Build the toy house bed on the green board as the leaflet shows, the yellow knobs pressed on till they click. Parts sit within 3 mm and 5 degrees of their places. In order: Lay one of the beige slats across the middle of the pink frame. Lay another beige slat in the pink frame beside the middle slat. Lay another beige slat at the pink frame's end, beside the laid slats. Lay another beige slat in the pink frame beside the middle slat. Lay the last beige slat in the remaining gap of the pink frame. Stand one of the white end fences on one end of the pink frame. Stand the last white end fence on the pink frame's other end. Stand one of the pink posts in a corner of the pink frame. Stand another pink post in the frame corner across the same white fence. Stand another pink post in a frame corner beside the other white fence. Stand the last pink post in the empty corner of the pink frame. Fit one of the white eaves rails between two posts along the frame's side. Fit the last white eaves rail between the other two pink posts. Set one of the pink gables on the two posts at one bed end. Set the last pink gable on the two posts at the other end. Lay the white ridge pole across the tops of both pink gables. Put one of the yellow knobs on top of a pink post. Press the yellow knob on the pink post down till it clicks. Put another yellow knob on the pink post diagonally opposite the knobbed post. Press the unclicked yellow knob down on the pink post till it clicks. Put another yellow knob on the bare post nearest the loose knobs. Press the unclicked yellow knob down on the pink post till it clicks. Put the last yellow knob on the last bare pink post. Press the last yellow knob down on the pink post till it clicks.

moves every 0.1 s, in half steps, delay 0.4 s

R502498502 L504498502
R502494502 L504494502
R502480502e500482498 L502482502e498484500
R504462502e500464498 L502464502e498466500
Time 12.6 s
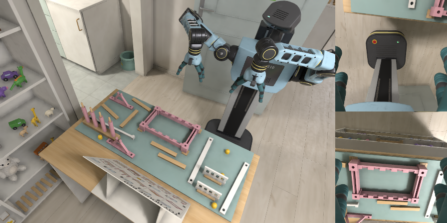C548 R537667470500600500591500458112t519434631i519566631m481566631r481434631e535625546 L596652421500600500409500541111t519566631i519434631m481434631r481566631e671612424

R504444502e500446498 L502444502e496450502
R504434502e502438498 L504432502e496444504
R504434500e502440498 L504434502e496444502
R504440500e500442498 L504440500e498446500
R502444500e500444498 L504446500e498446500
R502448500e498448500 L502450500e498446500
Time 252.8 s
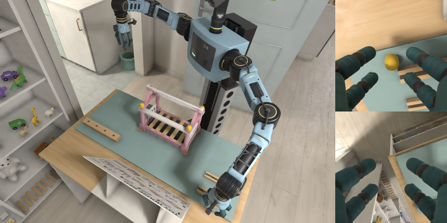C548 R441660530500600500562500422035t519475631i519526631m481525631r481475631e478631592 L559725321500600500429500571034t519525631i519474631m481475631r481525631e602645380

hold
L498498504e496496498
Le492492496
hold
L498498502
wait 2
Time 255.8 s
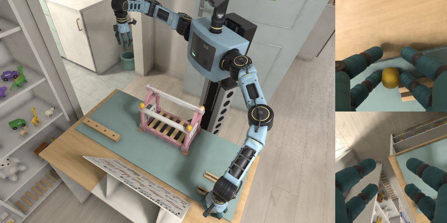C548 R441660530500600500562500422035t519475631i519526631m481525631r481475631e478631592 L559734321500600500430500571018t519518631i519484630m481481631r481518631e598648379

L493400518500508500500t500508504i500485506
L487374535500514500500m500502501
L478364555500524500500
L471364573502532500500i500497501m500504500r500499500
L462374592502542498500r500498500
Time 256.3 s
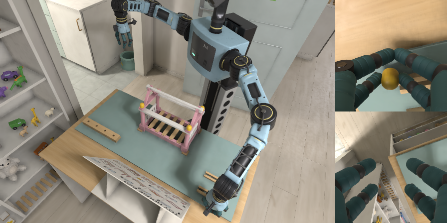C548 R441660530500600501562500422035t519475631i519526631m481525631r481475631e478631592 L558723322500600500431500573010t519515630i519488630m481481631r481518631e602645380

L456384604502548498500m500504499
L453394616502552498500m500504499r500497500
L449404624502556498500r500496499
L447414630504558498500
L445422632504560498500m500504498r500495498
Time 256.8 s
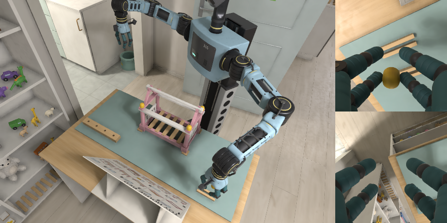C548 R441660530500600501562500422035t519475631i519526631m481525631r481475631e478631592 L550697338500600499452501588017t519517631i519483631m481482632r481519632e613638382

L444430636504562500500
L442436641504564500500m500505498r500495498
Re500500498 L440442643502566500500e447486486
L440446645502566498500r500495498
L440450645502566498500
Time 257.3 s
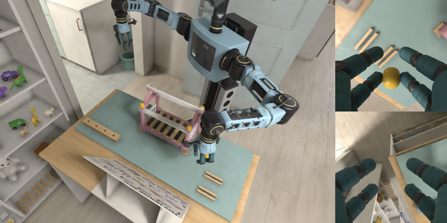C548 R441660530500600501562500422035t519475631i519526631m481525631r481475631e478631592 L539681364500600499492501600017t519517631i519483631m481482632r481518632e613636382

L440454647504566498500r500494498
L440456647504568500500m500506498r500494499
L440460649504568500500e388474499
L440462649502568500500e380470507
L438466651502568500500r500493498e371470517
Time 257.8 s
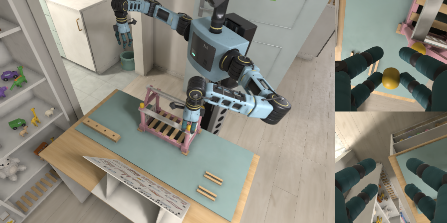C548 R440660531500600500562500422035t519475631i519526631m481525631r481475631e478631592 L527671390500600499533501595017t519517631i519483631m481482631r481518631e600633379

L438470651502568500500m500506498e365472530
L438476651504570500500m500507498e366474542
L438482651504570500500
L438490653504570500500r500492498
L438504653502570502500
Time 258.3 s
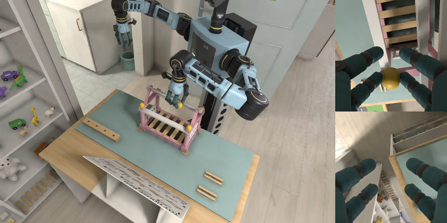C548 R440660531500600501562500422035t519475631i519526631m481525631r481475631e478630592 L512663423501600499576500565017t519517631i519483631m481482631r481518632e576628380

L440520651502568502500m500507497
L446548638502562502500r500492497
L455574620504554502500m500508497e417526578
L469588583504538502500
L482588549502524502500r500492497
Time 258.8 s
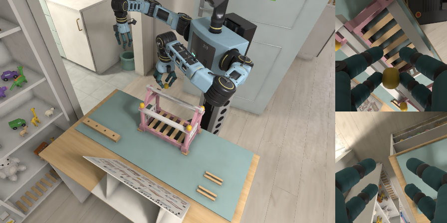C548 R440660531500600500562500422035t519475631i519526631m481525631r481475631e478631592 L500662450501600499596499527017t519517631i519483631m481482631r481517632e548624394

L495562522502512502500
L500534510m500509497
hold
hold
L502500500
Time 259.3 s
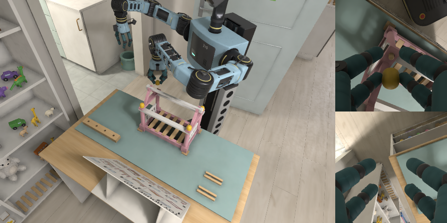C548 R440660531500600500562500422035t519475631i519526631m481525631r481475631e478631592 L493677466501600499600499501017t519517631i519483631m481482631r481517631e537630405

Lm500510497
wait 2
L506500496r500491497
hold
Lm500510498
hold
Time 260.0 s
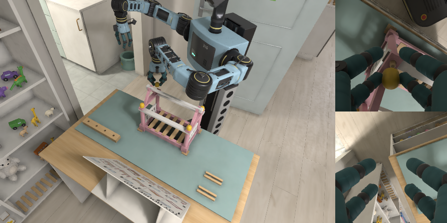C548 R440660531500600500562500422035t519475631i519526631m481525631r481475631e478631592 L493679467501600500600499500017t519517631i519483631m481483631r481517631e536631405

hold
Lm500511497
Lr500490497
L504506500500500502500m500511496
L506522502500500504500
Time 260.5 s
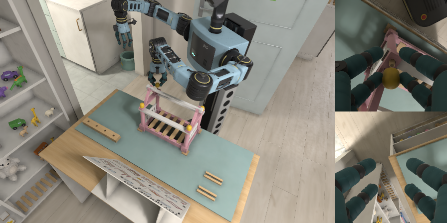C548 R440660531500600500562500422035t519475631i519526631m481525631r481475631e478631592 L493679467501600500600499500017t519517631i519483631m481483632r481517631e537631404

L508534502500500506500
L508534502
L504526500r500489496
L504518498m500511496
L502512498
Lm500511495
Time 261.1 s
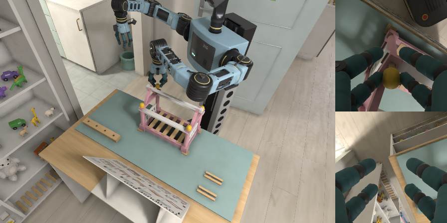C548 R440660531500600500562500422035t519475631i519526631m481525631r481475631e478631592 L493683467499600500600501500017t519517631i519483631m481483632r481518631e537633403

hold
L504500500r500488496
hold
hold
L502500500t500506500i500494500m500497500r500501499
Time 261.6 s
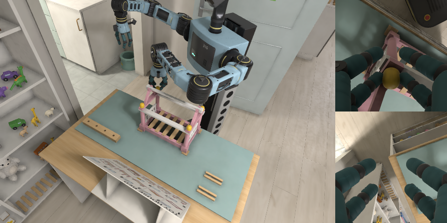C548 R440660531500600500562500422035t519475631i519526631m481525631r481475631e478631592 L493686467498600500600502500017t519517631i519483631m481483631r481517631e537634403

Lt500507500i500493500m500490500r500511500
Lm500489499
Lm500489499r500512500
Lm500497500r500503500
Lm500502501r500498500
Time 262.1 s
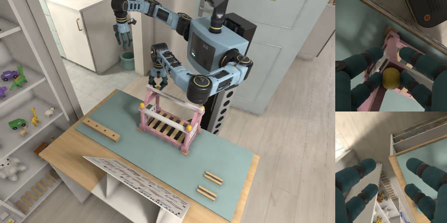C548 R440660531500600500562500422035t519475631i519526631m481525631r481475631e478631592 L493686467498600500600502500022t519519631i519481631m481481631r481518631e537634403

Lm500504501r500495500
hold
Lm500502500
hold
hold
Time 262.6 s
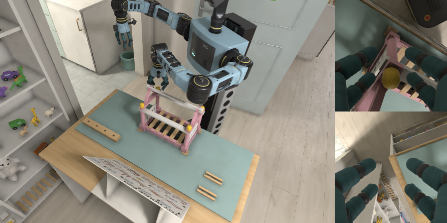C548 R440660531500600500562500422035t519475631i519526631m481525631r481475631e478631592 L493686467498600500600502500031t519524631i519476631m481474631r481526631e537634403

L504486500
L504474498
L504466498
L504468498
L502478498
hold
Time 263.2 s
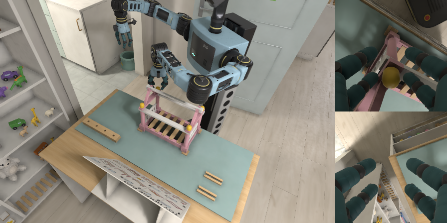C548 R440660531500600500562500422035t519475631i519526631m481525631r481475631e478631592 L494685467498600500600502500031t519524631i519476631m481476631r481524631e537634403

hold
hold
Lm500508500r500491500
Lm500510501r500491501
Lm500510501r500490501
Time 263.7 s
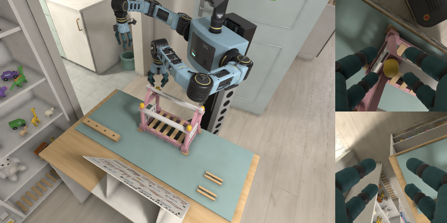C548 R440660531500600500562500422035t519475631i519526631m481525631r481475631e478631592 L493681467498600500600502500031t519524631i519476631m481476631r481524631e537632403

Lm500511500r500489500
hold
Lm500506499
hold
hold
hold
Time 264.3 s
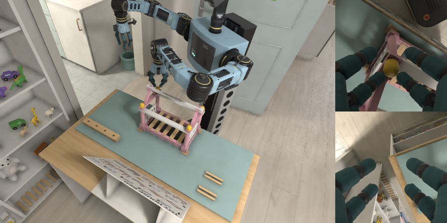C548 R440660531500600500562500422035t519475631i519526631m481525631r481475631e478631592 L493681467498600500600502500031t519524631i519476631m481487632r481512632e537632403

L504504500
L504510500
L504516500
L502516500
L502514500m500501500
Lr500501500
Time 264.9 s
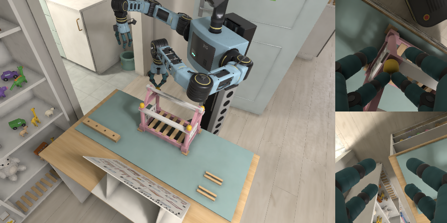C548 R440660531500600500562500422035t519475631i519526631m481525631r481475631e478631592 L494681467498600500600502500031t519524631i519476631m481491631r481508631e537632403

L502508498m500503500
L502506498r500502500
L502504498m500503500
Lr500500501
hold
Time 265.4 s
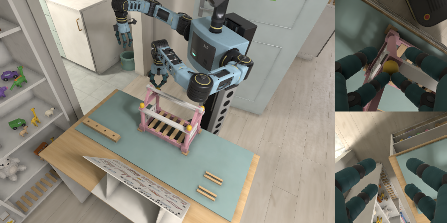C548 R440660531500600500562500422035t519475631i519526631m481525631r481475631e478631592 L494682467498600500600502500031t519524631i519476631m481492631r481508631e537633404

hold
L504474496500502500500m500499500r500499500e502482500
L507444488500506500500m500501500r500501500
L518412457500516500500t500502500i500498500m500497500r500504500
L533400423500530500500t500504500i500496500m500483500r500516500
L547414386500542500500t500501500i500499500m500482500
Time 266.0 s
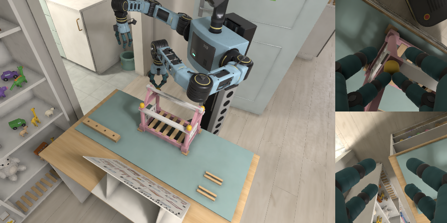C548 R440660531500600500562500422035t519475631i519526631m481525631r481475631e478631592 L494682467498600500600502500031t519524631i519476631m481493631r481509631e537632403

L556438362500552498500
L560460347498558498500e617490419
L561472341498560496500e627490427
L563474341496560496500e630494439
L563474341496560496500
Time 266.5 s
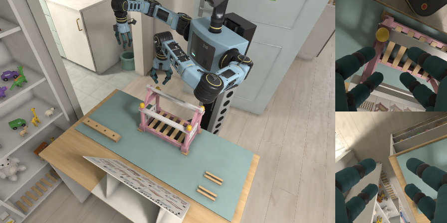C548 R440660531500600500562500422035t519475631i519526631m481525631r481475631e478630592 L500665451497600501598503479035t519526631i519474631m481478631r481523631e549627393

L563474341496560498500
L563476341498560498500
L563476341498560498500
L562478345498560496500
L560484351496556496500
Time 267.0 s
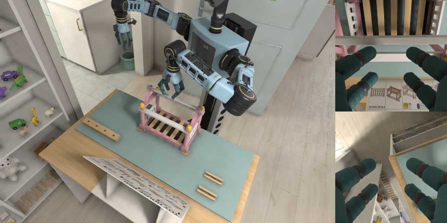C548 R440660531500600500562500422035t519475631i519526631m481525631r481475631e478631592 L513658416498600501577502437034t519525631i519475631m481475631r481525631e575627381

L556494364496552498500
L547516388496542498500
L537534416498532498500
L522534449498520498500
hold
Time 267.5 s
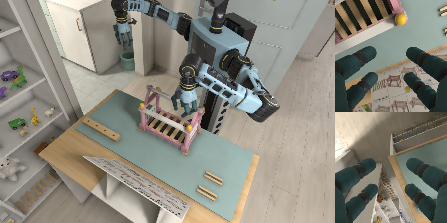C548 R440660531500600500562500422035t519475631i519526631m481525631r481475631e478631592 L524655388499600501550501413034t519525631i519475631m481475631r481525631e594631378

hold
hold
hold
hold
hold
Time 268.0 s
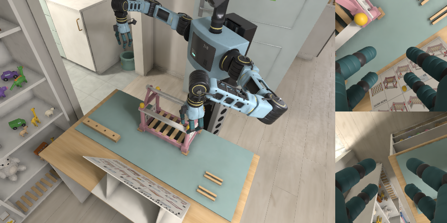C548 R440660530500600500562500422035t519475631i519526631m481525631r481475631e478631592 L529660377500600501536501407034t519525631i519475631m481475631r481525631e600633379

hold
L502500504
hold
hold
hold
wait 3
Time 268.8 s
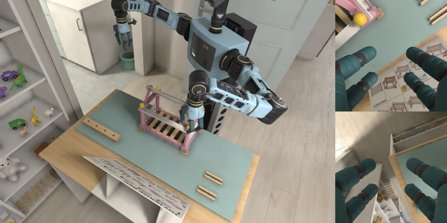C548 R440660531500600500562500422035t519475631i519526631m481525631r481475631e478631592 L529660377500600500536500407034t519525631i519475631m481475631r481525631e600633379

hold
hold
hold
hold
hold
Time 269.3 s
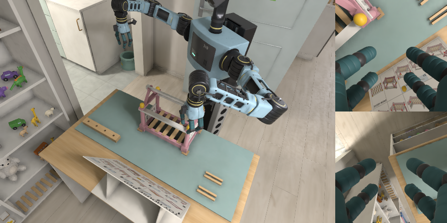C548 R440660531500600500562500422035t519475631i519526631m481525631r481475631e478631592 L529660377500600500536500407034t519525631i519475631m481475631r481525631e600633379

hold
hold
hold
hold
hold
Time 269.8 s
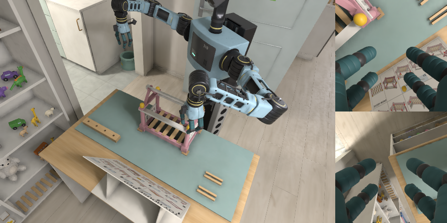C548 R440660531500600500562500422035t519475631i519526631m481525631r481475631e478631592 L529660377500600500536500407034t519525631i519475631m481475631r481525631e600633379

done
